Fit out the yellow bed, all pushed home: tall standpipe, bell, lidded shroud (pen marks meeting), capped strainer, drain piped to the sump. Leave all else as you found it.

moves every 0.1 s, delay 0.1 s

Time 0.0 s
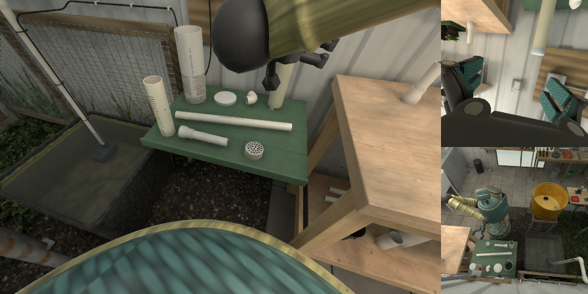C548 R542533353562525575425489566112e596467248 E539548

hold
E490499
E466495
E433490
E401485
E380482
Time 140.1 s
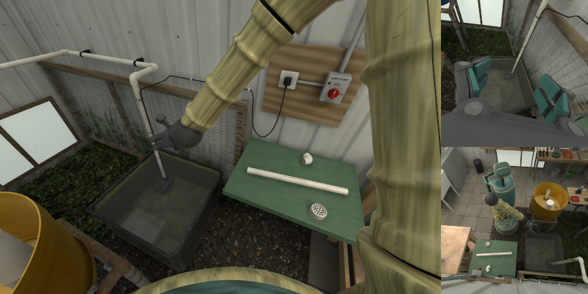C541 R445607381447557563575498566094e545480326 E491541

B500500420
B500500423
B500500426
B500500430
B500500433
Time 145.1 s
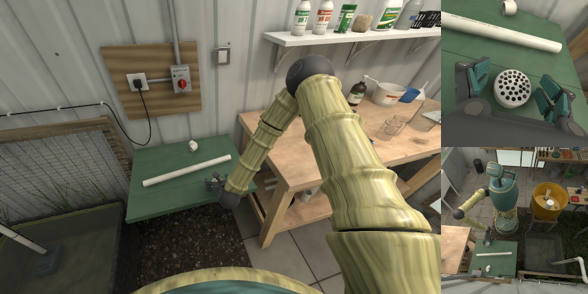C541 R494684389477557579596500528094e558544364 E491541

R500499499500500500462
hold
R500500500
hold
hold
hold
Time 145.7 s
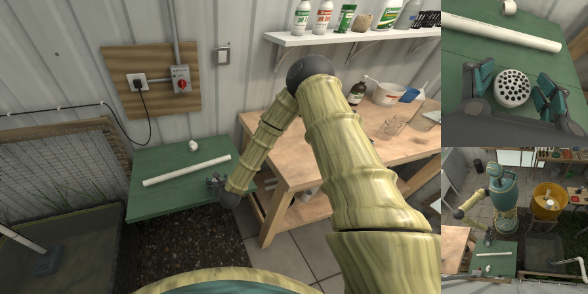C541 R494684389477557579596500528083e558544364 E491541

hold
hold
R499493500
R499484500
R495470499500498500500
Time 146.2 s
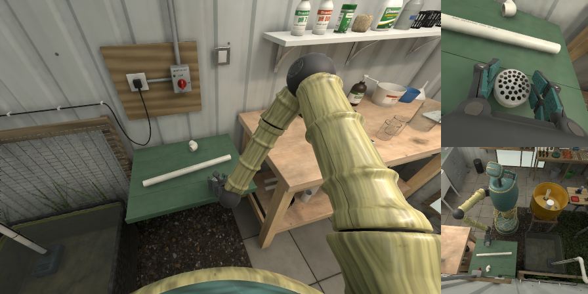C541 R494683389477557579596500528065e558543363 E491541

R488459498500496500500
R477453497500492500500e501456483
R469451496500489500500e499455480
R466451496500487500500e498455478
R464451496500487500500e499456477
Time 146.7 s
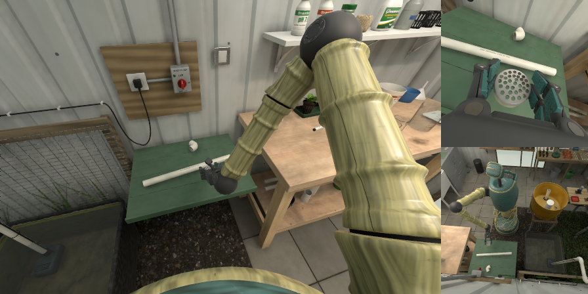C541 R483659387467557575591500541065e558522356 E491541

R464451495500487500500e500459476
R465450496500487500500e501460474
R465450496500486500500e502462473
R465450495500486500500e503466473
R464451495501487500500
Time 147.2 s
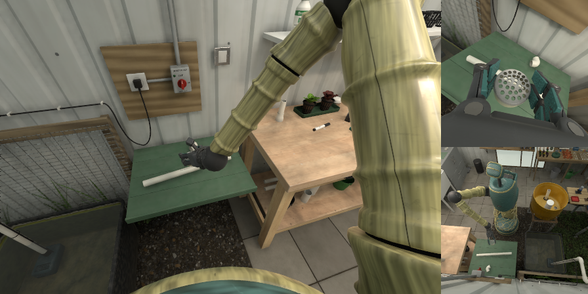C541 R464632385449557565578499562065e557499342 E491541

R465451496501487500500
R468455497500488500500
R473461497500489501500
R481472498500492501500
R488483499500495501500
